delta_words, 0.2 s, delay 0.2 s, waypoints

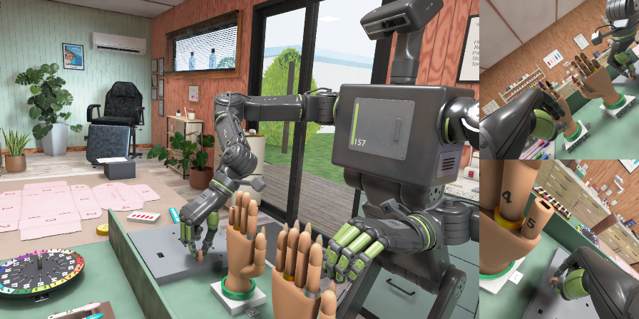R -70 351 643, 0 100 0, -84 0 -55, 0, tips 15 35 124, 17 56 126, 7 43 72, -10 40 64, -21 39 58. L 173 278 465, -63 75 -20, 71 66 24, 8, tips 15 -36 124, 21 -58 125, 4 -58 125, -12 -58 122, -28 -60 109. Camera 1218, 1 21 98, 100 -6 0

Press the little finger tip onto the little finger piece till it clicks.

R right 1 up 27 near 1t501512496i501489495m500500496r500500496l501500497 L down 1 near 1 tipright 1 close 1t500500500i500500500m500500501r500499500
